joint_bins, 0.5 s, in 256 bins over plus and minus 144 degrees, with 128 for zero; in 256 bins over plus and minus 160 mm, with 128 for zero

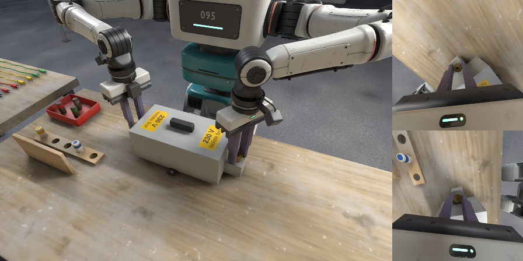R joints 98 33 -97 106 -84 86 -1, 430 -116 67, 0 0 -100, -96 29 0, 26. L joints 109 49 -111 114 -81 80 -59, 416 214 67, 0 0 -100, 86 -51 0, 27. Torso joints 337. Base. Camera 807 294 521, -65 -34 -68, -45 89 -2

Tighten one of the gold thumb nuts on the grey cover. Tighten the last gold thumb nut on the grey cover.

128 128 128 128 128 128 128 81 128 128 128 128 128 128 128 83 128 128 128 128
